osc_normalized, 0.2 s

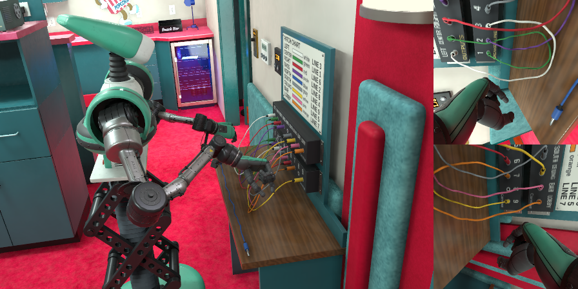R 464 -291 968, 29 -66 -70, 91 41 0, 12, tips 15 28 124, 15 66 125, 7 43 74, -10 40 66, -21 39 60. L 420 268 910, 15 70 -70, -98 21 0, 12, tips 15 -28 125, 15 -65 125, 7 -44 75, -10 -40 66, -22 -39 60. Base. Camera 217 -1347 1638, 8 91 -41, 99 -13 -8

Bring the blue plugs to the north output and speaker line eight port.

[-0.146, -0.180, -0.194, 0.001, 0.000, -0.179, 0.74, 0.000, 0.000, 0.000, 0.000, 0.000, 0.000, 0.000, 0.000, 0.000, 0.000, 0.000, 0.000, 0.000, 0.000, 0.000, -0.126, -0.002, -0.199, 0.003, 0.003, 0.163, 0.76, 0.000, 0.000, 0.000, 0.000, 0.000, 0.000, 0.000, 0.000, 0.000, 0.000, 0.000, 0.000, 0.000, 0.000, 0.000, 0.000, 0.000, 0.000]
